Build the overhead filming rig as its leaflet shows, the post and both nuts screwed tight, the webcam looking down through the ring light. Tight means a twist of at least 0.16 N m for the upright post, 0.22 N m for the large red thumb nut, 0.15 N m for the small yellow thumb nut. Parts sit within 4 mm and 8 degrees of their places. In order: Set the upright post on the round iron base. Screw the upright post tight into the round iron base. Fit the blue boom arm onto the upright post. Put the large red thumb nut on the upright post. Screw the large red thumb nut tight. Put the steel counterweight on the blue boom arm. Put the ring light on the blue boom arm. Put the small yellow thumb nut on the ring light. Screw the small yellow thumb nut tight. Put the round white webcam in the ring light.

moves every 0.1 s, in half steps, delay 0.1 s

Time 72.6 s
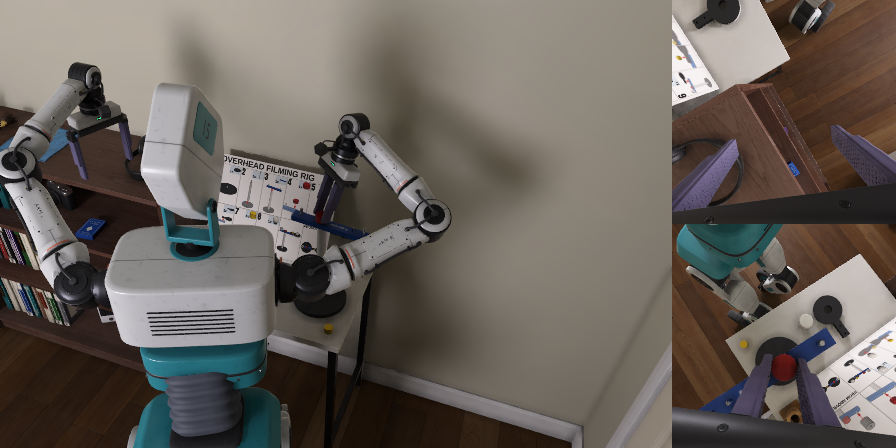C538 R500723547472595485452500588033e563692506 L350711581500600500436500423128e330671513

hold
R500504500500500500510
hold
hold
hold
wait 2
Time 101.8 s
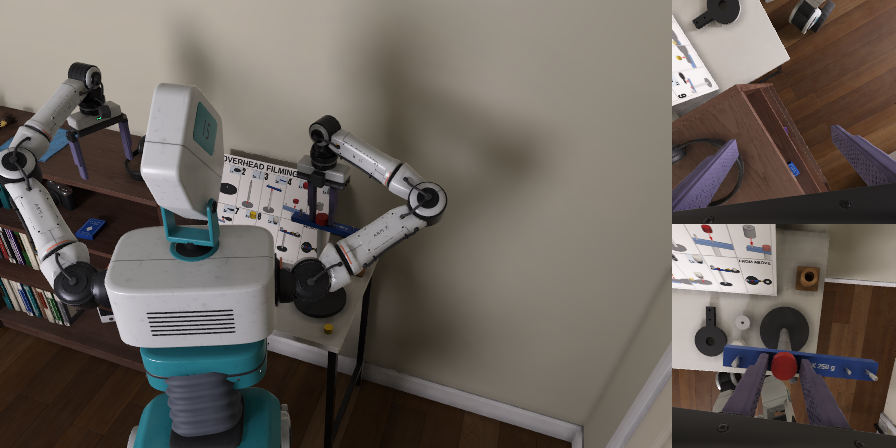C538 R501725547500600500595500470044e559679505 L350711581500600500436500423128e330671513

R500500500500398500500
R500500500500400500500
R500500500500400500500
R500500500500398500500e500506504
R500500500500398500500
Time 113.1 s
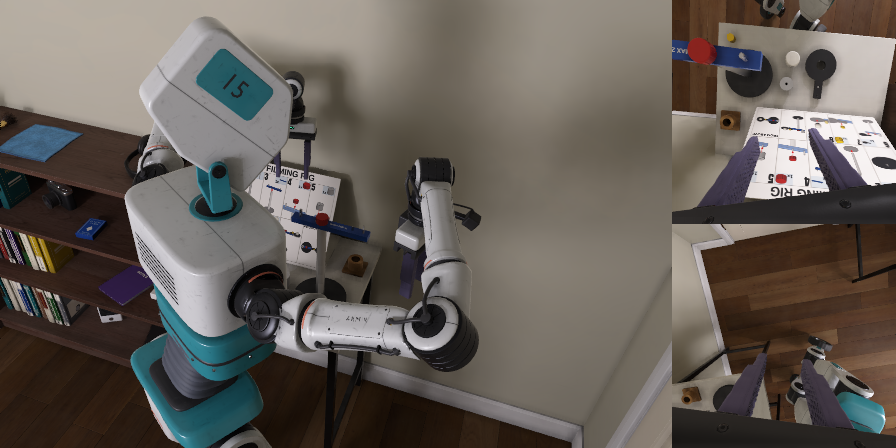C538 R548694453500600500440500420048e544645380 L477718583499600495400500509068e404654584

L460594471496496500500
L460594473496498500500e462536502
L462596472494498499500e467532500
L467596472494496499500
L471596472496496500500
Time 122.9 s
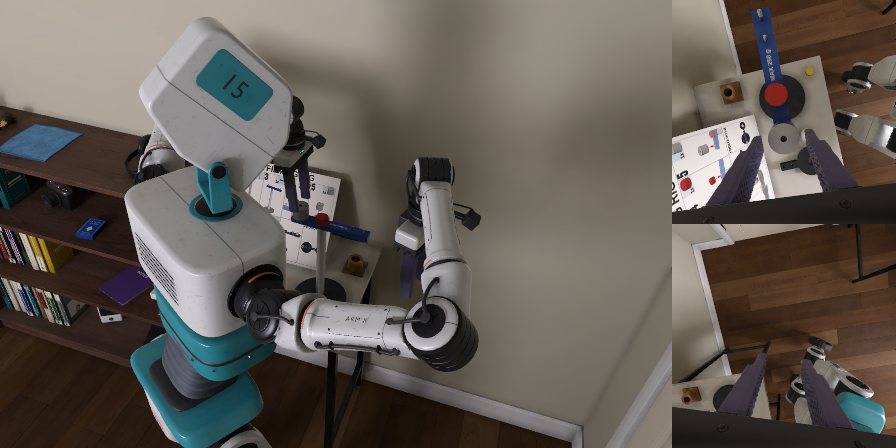C538 R548694453500600500440500420048e544645380 L485715553510599496459500409057e408649582

L469478519500526504500
L461494524501534503500
L455512528503540503500
L453536527503544503500
L454558525503544503500
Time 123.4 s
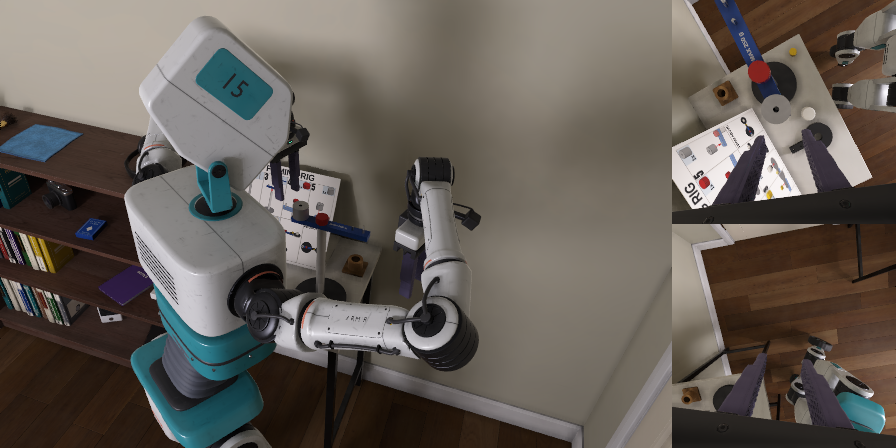C538 R548694453500600500440500420048e544645380 L476714559506600495434500425049e401651583

L453576522503544503500
L454590519503544503500e463540503
L457596518504544502500e467538500
L459596517504544502500e471540500
L460598515505546502500e476538500
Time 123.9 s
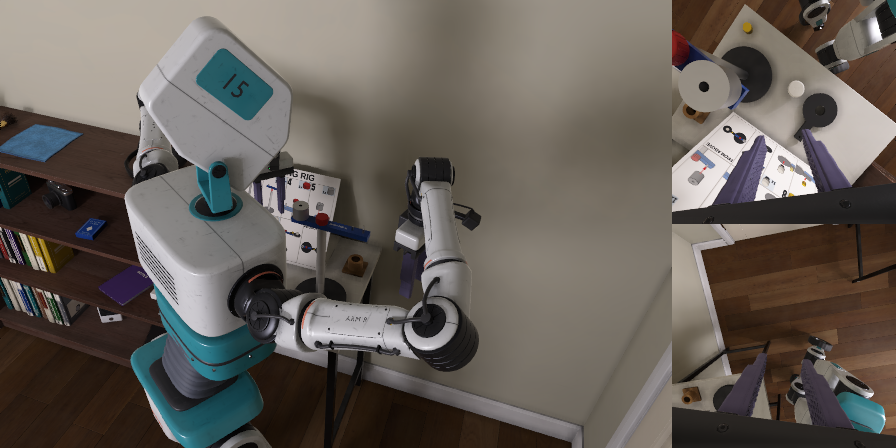C538 R548694453500600500440500420048e544645380 L463737565502600496409500459049e390662584

L461598513506548501500e475534497
L462598511504548500500
L464598512503546499500
L466598511502544501500
L466598511502540501500
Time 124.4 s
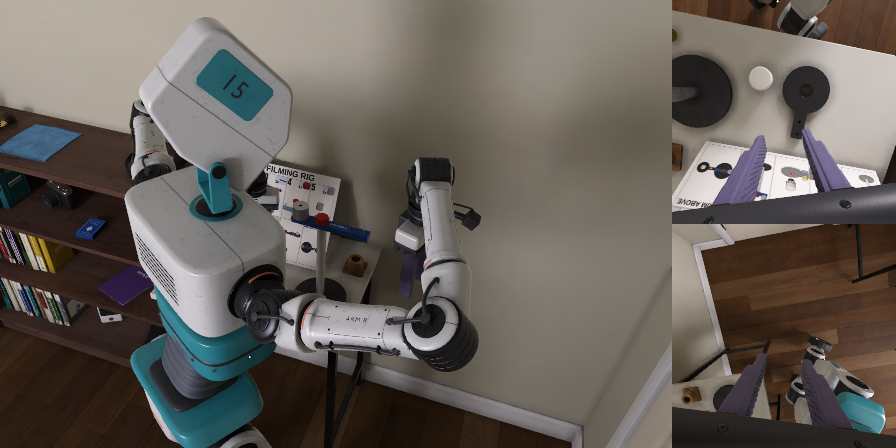C538 R548694453500600500440500420048e544645380 L453765568500600499400500503049e383673584

Re502500501 L469600510501536498500e490540498
L472596509501532498500e495538498
L480578506500524500500e508528501
L489554504500514500500
L495526502
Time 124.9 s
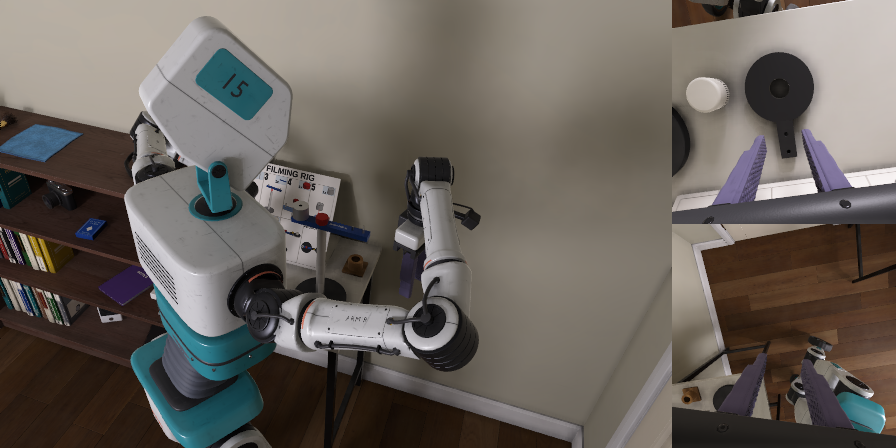C538 R548694453500600500440500420048e544645380 L446789570500600499405500533049e383682584

hold
L500500500
hold
L500502500
L502516501
L502532501500498500500e513522501
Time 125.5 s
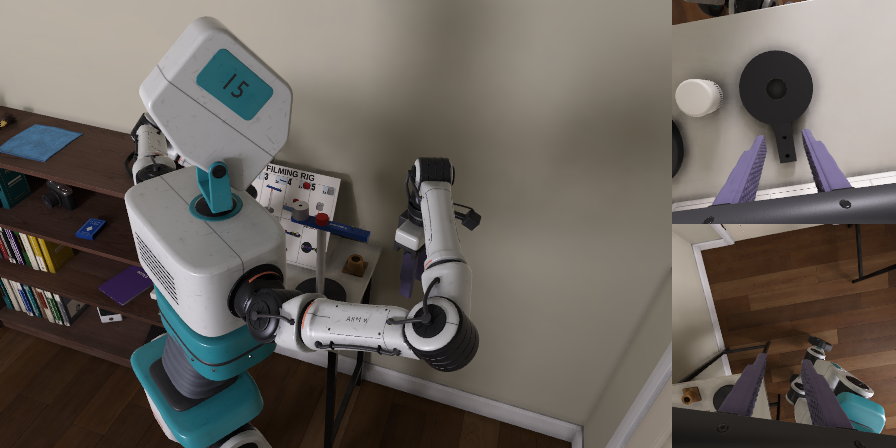C538 R548694453500600500440500420048e544645380 L445792571500600500406500533049e384683584

L500536500
L499530502
L502516501
hold
hold
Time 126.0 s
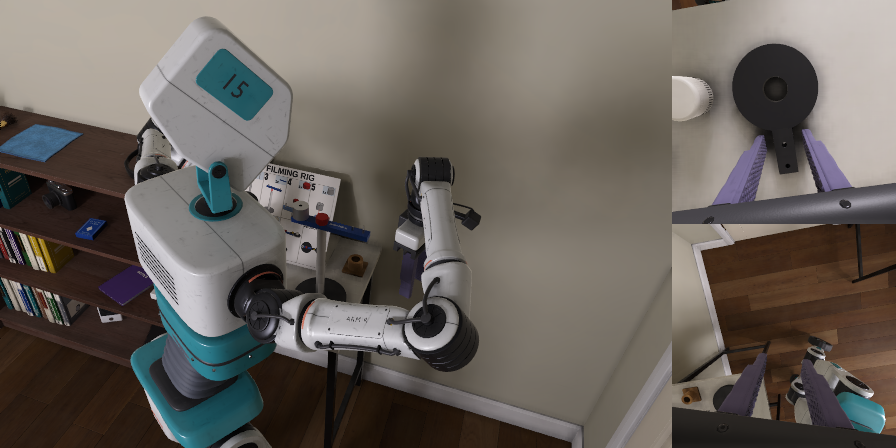C538 R548694453500600500440500420048e544645380 L445799571500600499405500533049e387687585

L500498500500498500460
L500500500500498500460
L500500500500500500460
hold
hold
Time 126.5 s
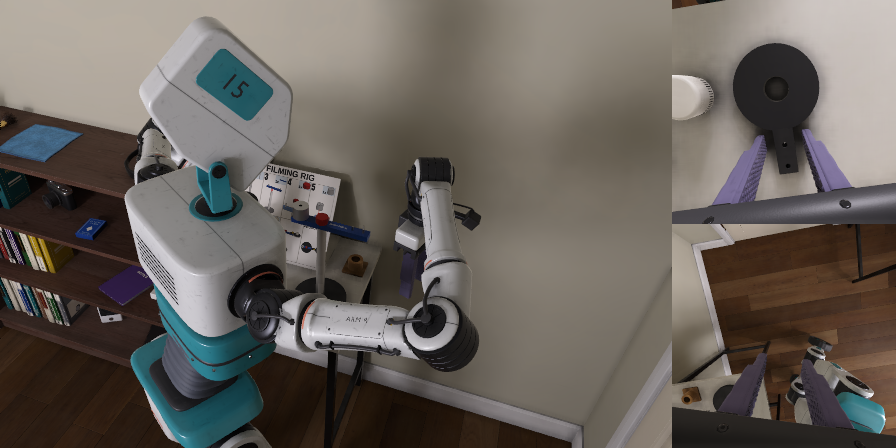C538 R548694453500600500440500420048e544645380 L445799571500600500405500532046e387687585

L500500500500500500465
hold
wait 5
L500476500
L500448500
L501424498
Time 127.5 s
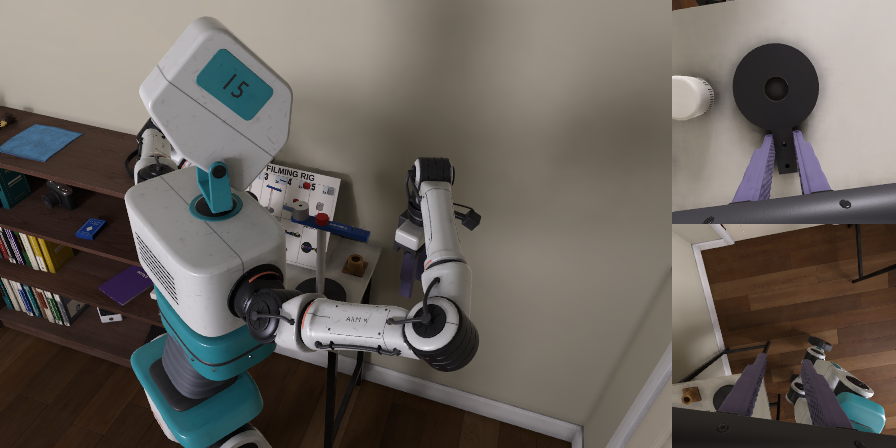C538 R548694453500600500440500420048e544645380 L445797571500600500405500532025e386686584

L502410496
L507400494500498500500
L510396493500496500500
L513394491499494502500
L516396485499492502500
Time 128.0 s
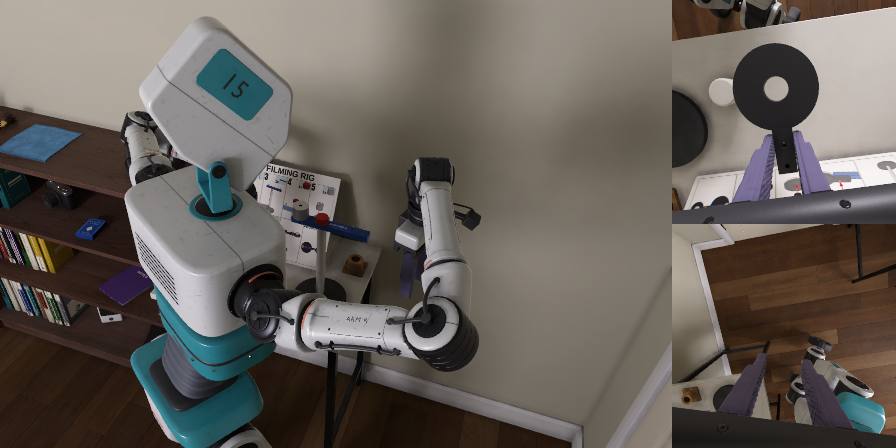C538 R548694453500600500440500420048e544645380 L447772570501600500405501531025e376680581

L522396481499490502500e514474504
L525398478499490502500e522468510
L530400476499488502500
L535402472499484502500
L539404467500482500500
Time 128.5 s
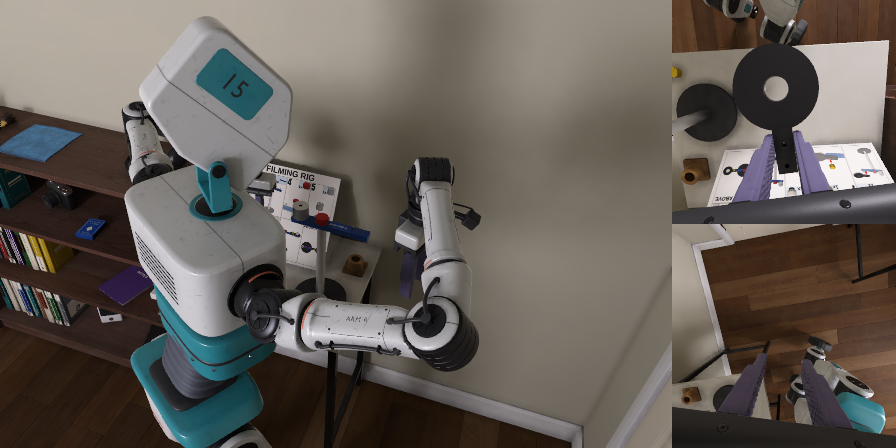C538 R548694453500600500440500420048e544645380 L453743565500600500402500522025e380673583

L543408467500482500500
L550412463498478499500e565446507
L555416461498474499500
L562424460500470500500
L568434461500466500500
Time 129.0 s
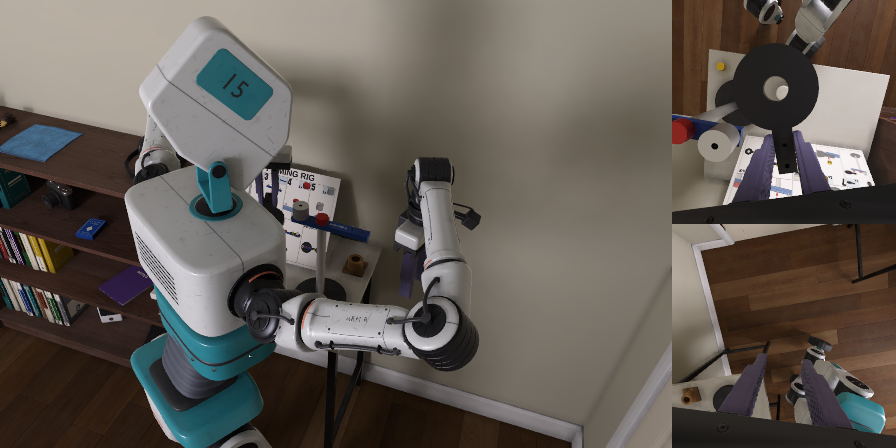C538 R548694453500600500440500420048e544645380 L465718555500600500400500501025e397660585

L573454465498462499500
L575472470498458499500
L581484475498454499500e576466477
L587488478499450497500e577466471
L589486479501450498500
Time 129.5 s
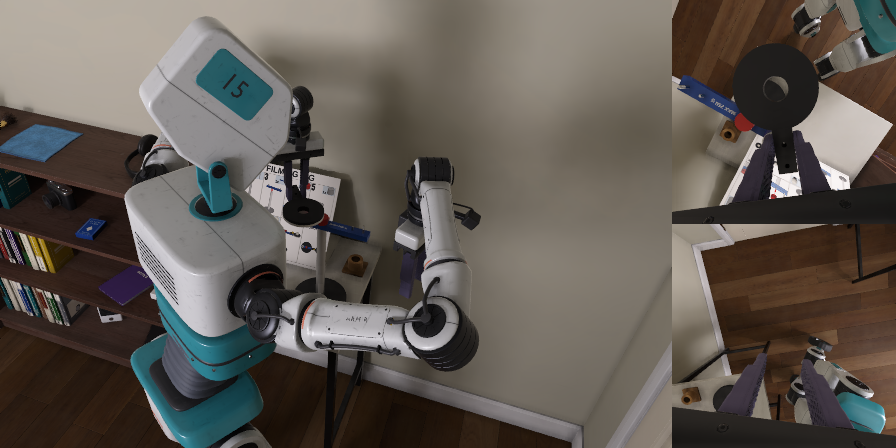C538 R548694453500600500440500420048e544645380 L486706546499600500407499464025e421648581

L591486478501450498500
L593496478501450498500
L592508480501450498500
L591520482502450496500
L588532485500450496500
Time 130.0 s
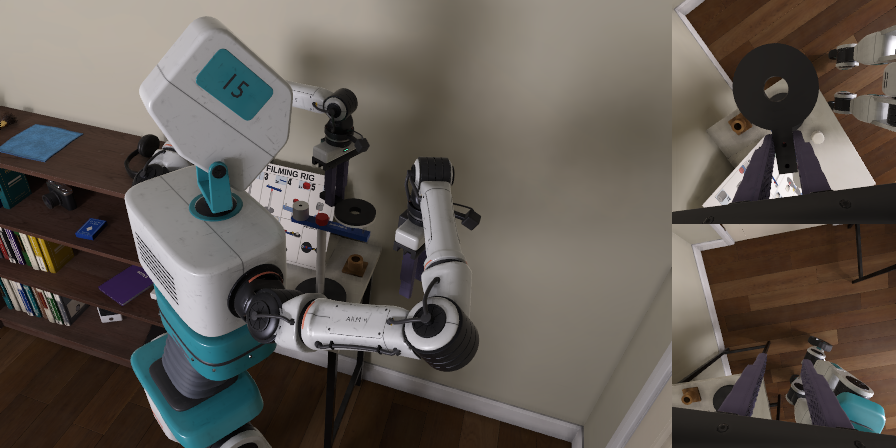C538 R548694453500600500440500420048e544645380 L511705539498600500435499424025e443643570

L574542487499458497500
L556546492501468498500
L532542497502482496500
L511534500
L502520501
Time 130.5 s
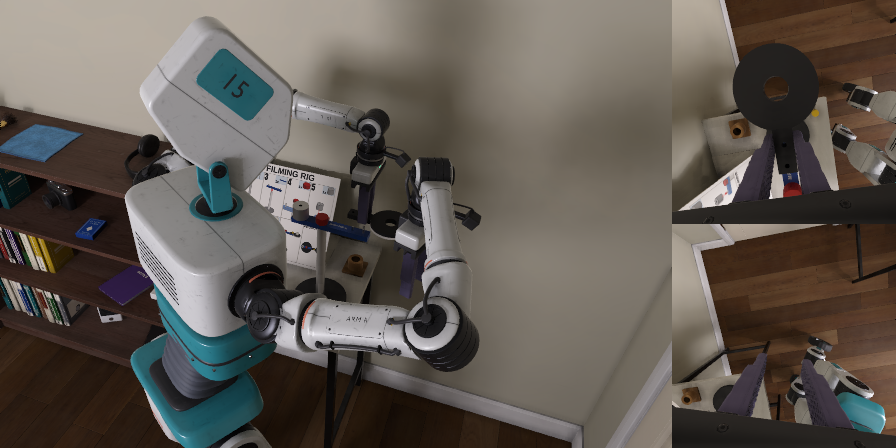C538 R548694453500600500440500420048e544645380 L528715536499600500465500406025e458647561

hold
hold
hold
L497502501
L497504501
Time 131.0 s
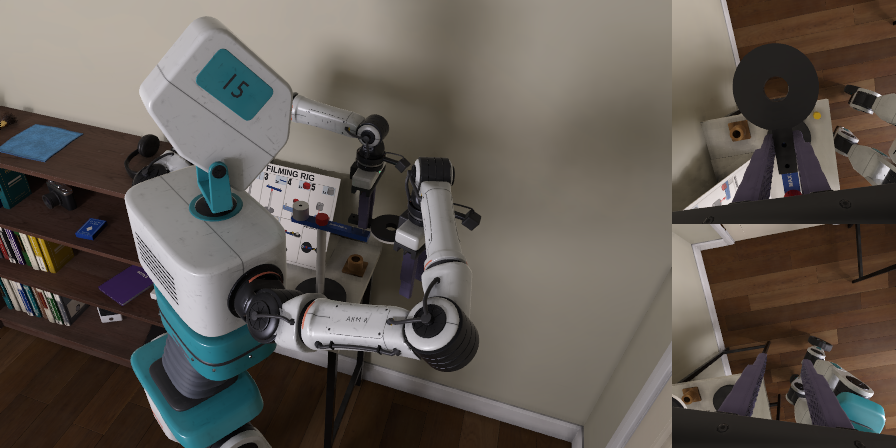C538 R548694453500600500440500420048e544645380 L529718536500600500465500406025e458648562

L499506502
L499506502
L500506500
L500506500
L500508500
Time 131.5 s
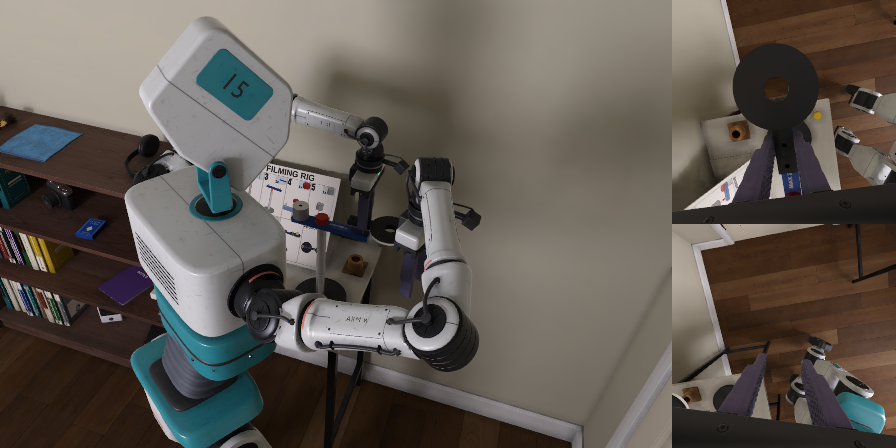C538 R548694453500600500440500420048e544645380 L528720536500600500465500406025e458649563

L500508500
hold
hold
hold
L500506500e501496498
L500512500
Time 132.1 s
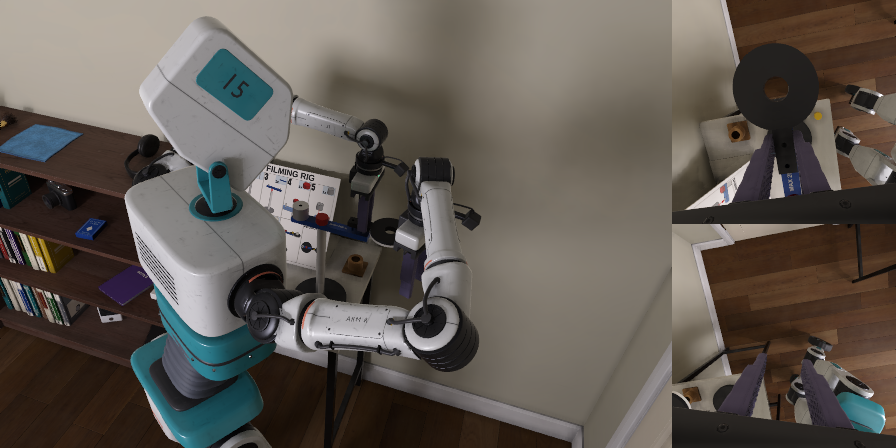C538 R548694453500600500440500420048e544645380 L528721536500600500465500406025e458650563

L500514500
L500516500
L498516499
L500512500
L500506500
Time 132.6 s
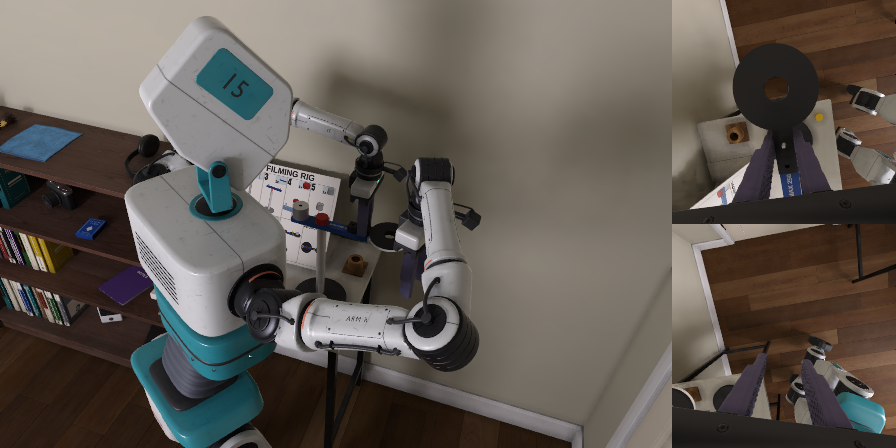C538 R548694453500600500440500420048e544645380 L528725536500600500465500406025e458651563

hold
hold
L500502500500500500514
hold
hold
hold
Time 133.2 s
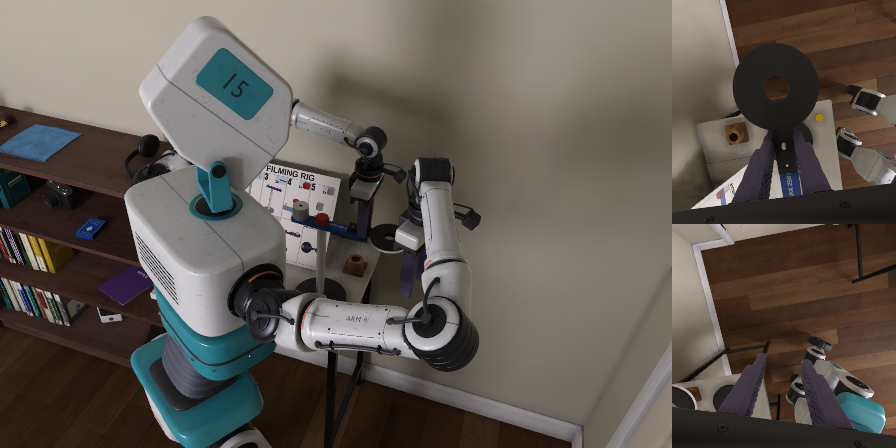C538 R548694453500600500440500420048e544645380 L528726536500600500465500406036e458651563

hold
hold
R490520513500482500500 L500480500
R477544527498464499500 L497462501
R468564541498446499500 L490458508500498500500
R463578549500432500500e519500540 L478460521499496502500
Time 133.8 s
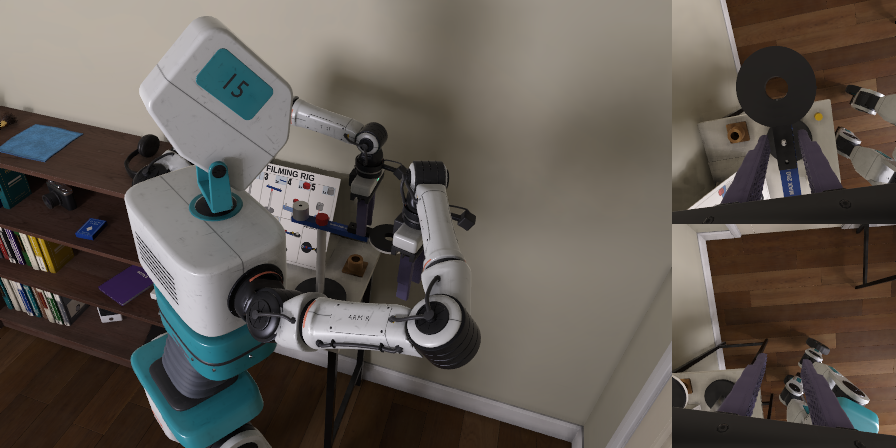C538 R546697455500600500448500415048e546645382 L528723536500600500465500406039e458649563

R459584552502426501500e522502547 L457456538500492500500
R458586554502424501500e526506558 L439456553500488500500
R459586556502422501500e527510567 L428464562500486500500
R462586555502422501500e525516575 L426476567499484502500
R464586556502422501500e524520579 L427488570499484502500
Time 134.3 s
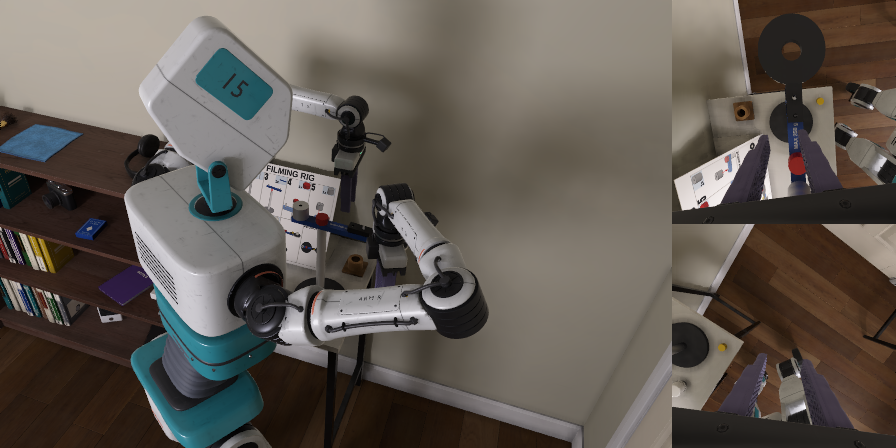C538 R535721470500600499519499402048e552646398 L515711548501600500473500404039e443644571

R462588555502422501500e521526584 L426498572499484502500
R463588558502426501500e517532589 L425504574499482502500
R465586559502428501500e512536591 L426506572499482502500
R465584559502430501500e505540592 L426506572501484503500
R466584561503432499500e498546591 L429506569502486501500
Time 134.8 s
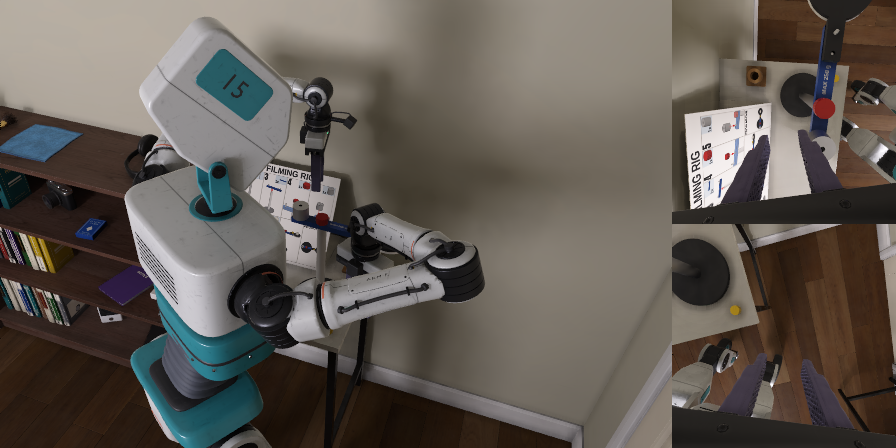C538 R525746485500600499580499440048e557653423 L495710568501600499489499401039e420646580

R467584564504432500500e491550588 L445506554502488501500
R467584564502432501500 L461504537499490502500
R468586560502432501500 L480500520
R468586560503434499500
R470586561503436499500 L500500500502500501500
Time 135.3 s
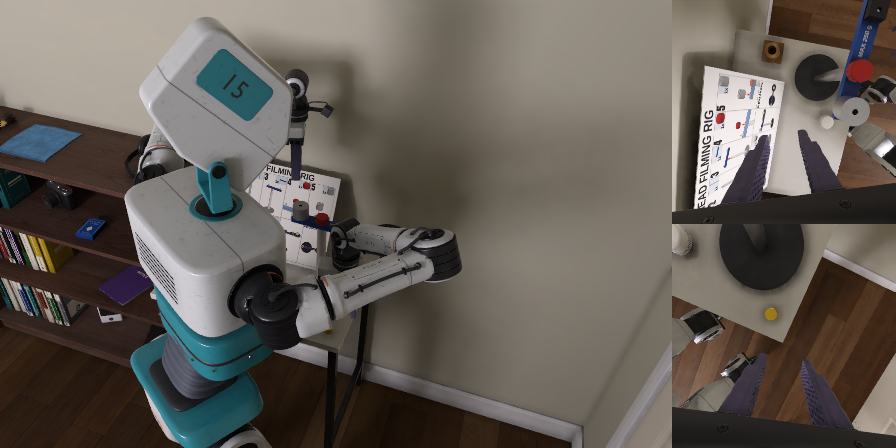C538 R516767501500600499600500494048e554668448 L482711580500600499499499400039e406650583

R472582558502440501500
R478568543502454501500
R488552527503470499500
R496528514503484499500
hold
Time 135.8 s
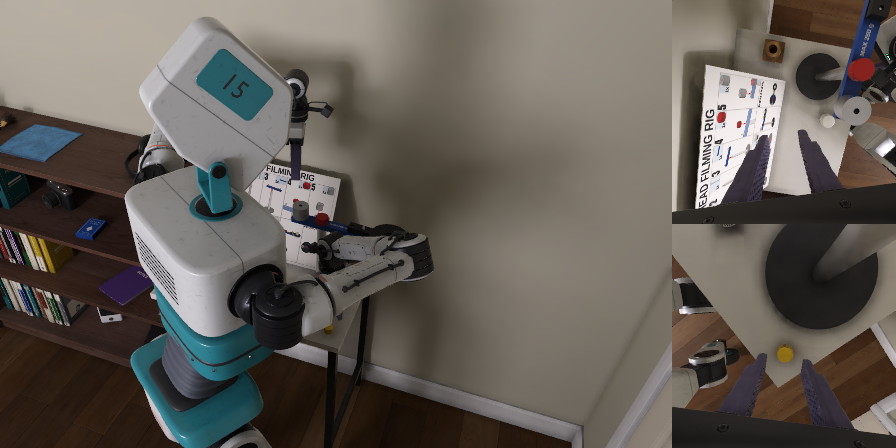C538 R508789515500600499588501547048e546683463 L481711581500600500499500400039e407650583

hold
R502500501
R502502501
R500514500
R500526500
R500530500
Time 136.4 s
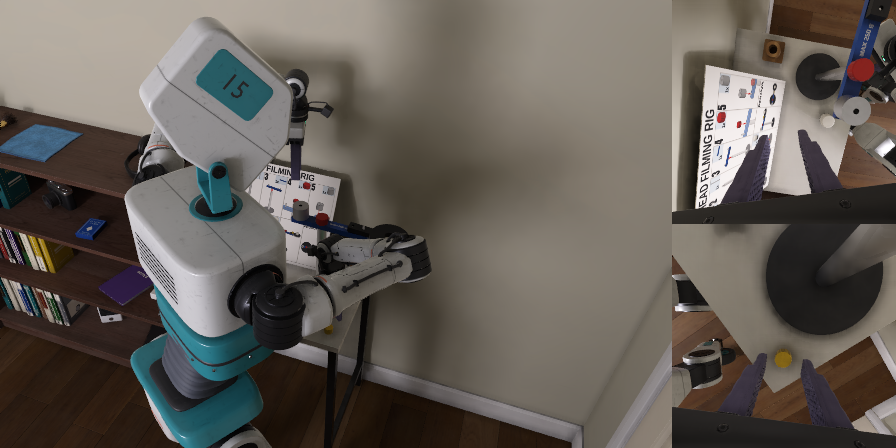C538 R508791515500600500587500549048e545684464 L481711581500600500499500400039e407650583

R500526500
R500522500
R500520500e497504503
hold
R500502500
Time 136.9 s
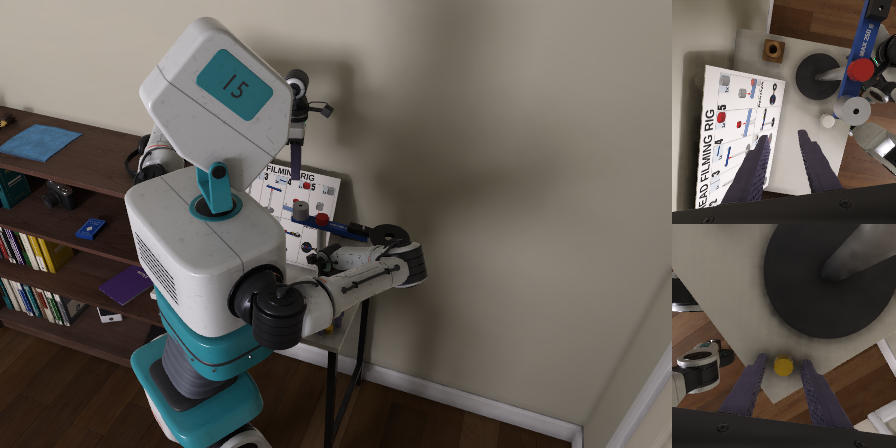C538 R508798515500600500587500549048e544689465 L481711581500600500499500400039e407650583

hold
R500500500500500500460
R500500500500500500460
R500500500500500500460
hold
R500500500500500500467
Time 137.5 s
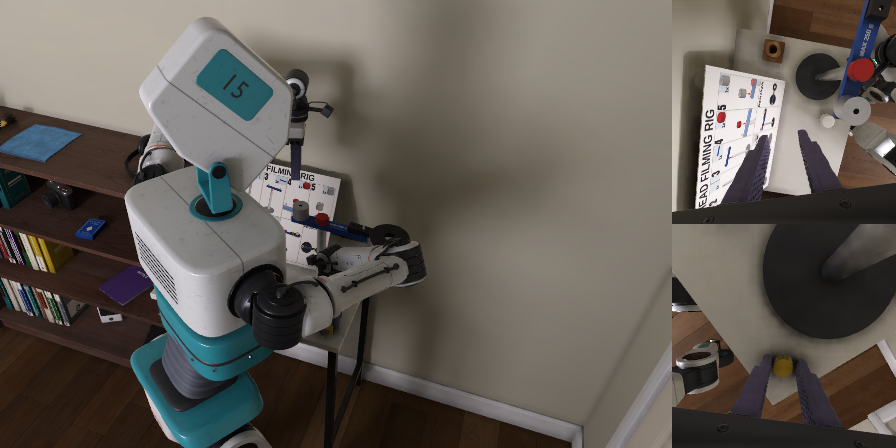C538 R508799515500600500587500549024e544688465 L481711581500600500499500400039e407650583

hold
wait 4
R500476500
R500450500500498500500
R503426499500492500500
R504410495500486500500
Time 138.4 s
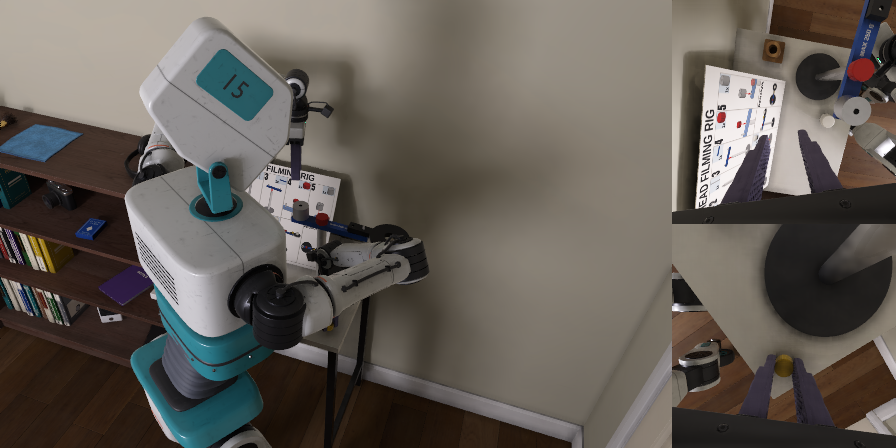C538 R508795515500600500587500549024e545685464 L481711581500600500499500400039e407650583

R507400494500480500500
R507396494497478501500
R506394496497476501500
R509394500498474499500
R512396503498472499500e501440478
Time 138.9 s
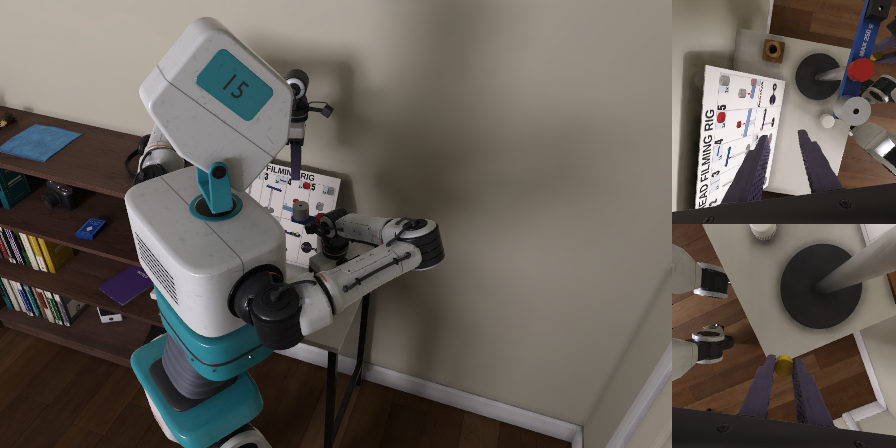C538 R509769514500600501578500563024e549668458 L481711581500600500499500400039e407650583

R515396507497472501500
R518398515499470502500
R522400523500468500500
R526402529498466499500
R525404533498466499500
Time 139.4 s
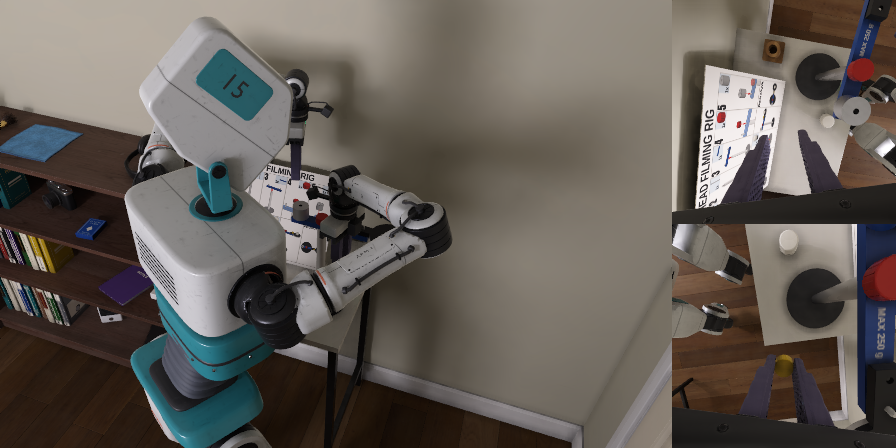C538 R514737517500600500554500584024e549655452 L481711581500600500499500400039e407650583

R526410536500464500500
R527420537500462500500
R529436537501464498500
R528456539501464498500
R528476539501464498500
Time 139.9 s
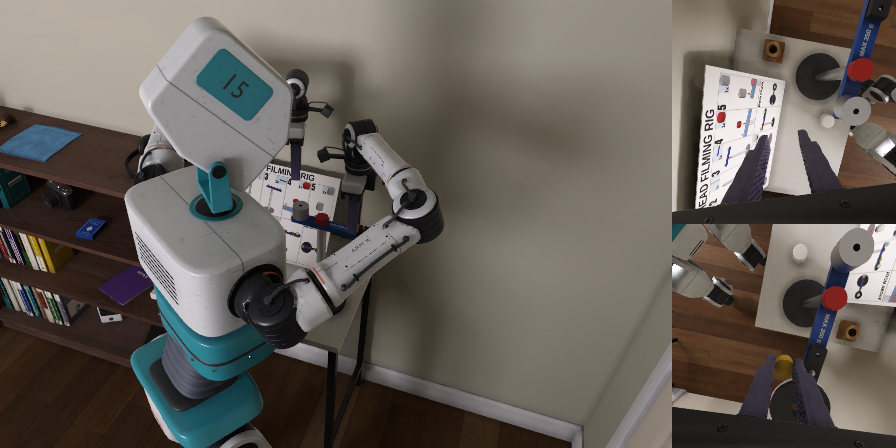C538 R521713527500600500523500597024e545649456 L481711581500600500499500400039e407650583

R527494538500464500500
R521512531500470500500
R516524523501480498500
R509530513503488499500
R502532505
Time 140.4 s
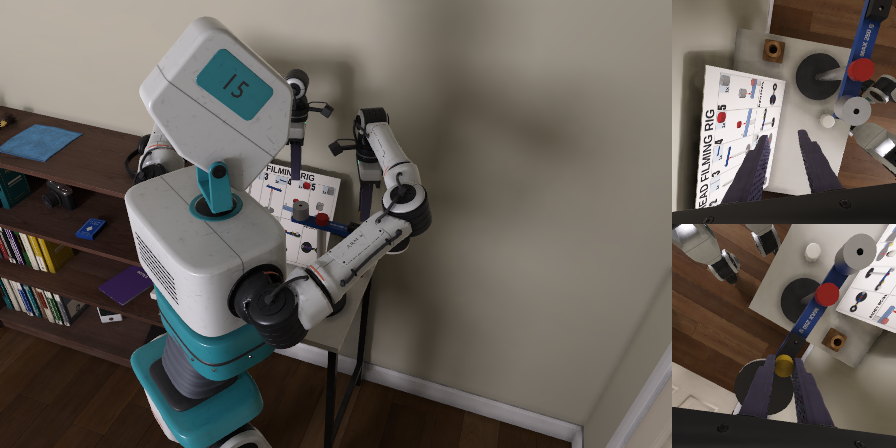C538 R527712535500600499495501600024e541652463 L481711581500600500499500400039e407650583

R502522501
hold
hold
hold
R498502499
R498506499
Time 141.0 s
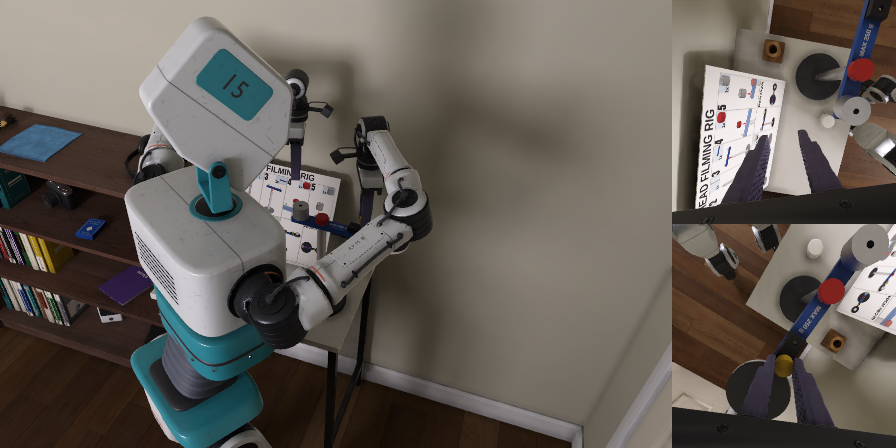C538 R528717536500600500491500600024e542655463 L481711581500600500499500400039e407650583

R500508500e499498502
R500506500e497494501
R500504500
R500506500
R500508500
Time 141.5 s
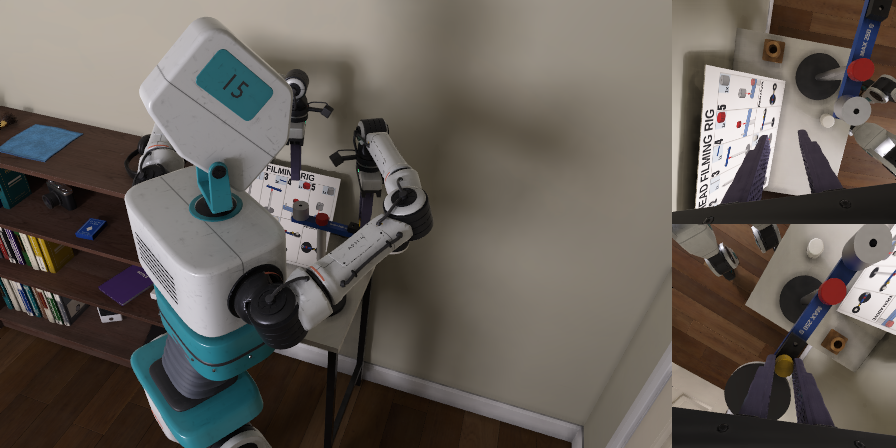C538 R528719537500600500491500600024e542654463 L481711581500600500499500400039e407650583

R500508500
R500508500
R500506500
hold
hold
R500502500500542500500
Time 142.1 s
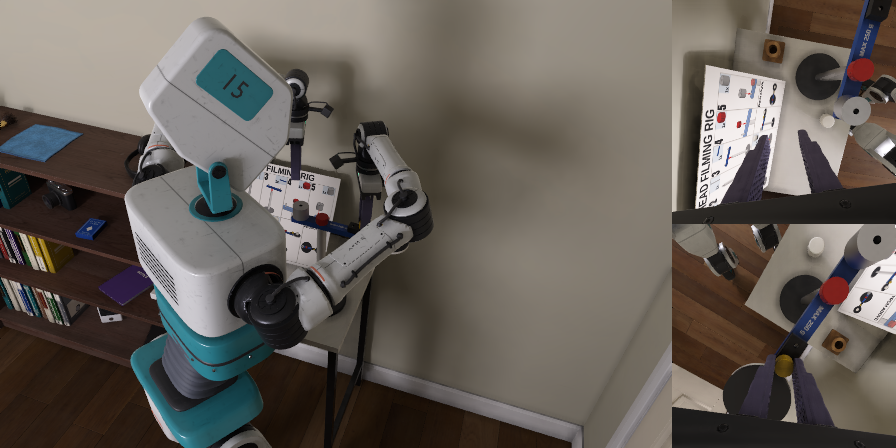C538 R528721536500600500492500600024e542655463 L481711581500600500499500400039e407650583

R500502500500586500500
R500502500500602500500
R500502500500602500500
R500502500500602500500
R500502500500602500500
